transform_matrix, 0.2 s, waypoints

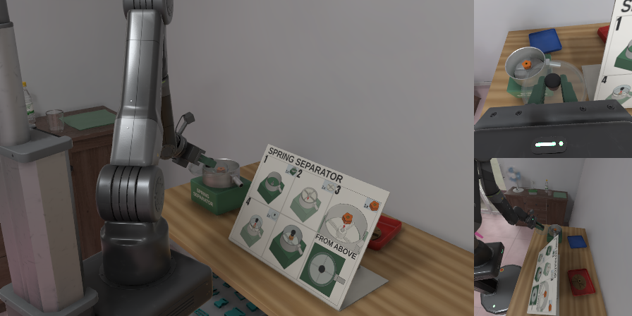R 502 173 204, 80 -18 -57, -23 -97 -1, 26. Base. Camera -568 -758 777, 74 57 -37, 61 -79 0
matrix: 0.556 -0.225 0.800 0.502 -0.135 -0.974 -0.181 0.173 0.820 -0.007 -0.572 0.204; gripper: 0.026
base: 0.000 0.000 0.000

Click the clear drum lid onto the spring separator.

matrix: 0.552 -0.219 0.805 0.546 -0.127 -0.976 -0.178 0.194 0.824 -0.004 -0.567 0.220; gripper: 0.000
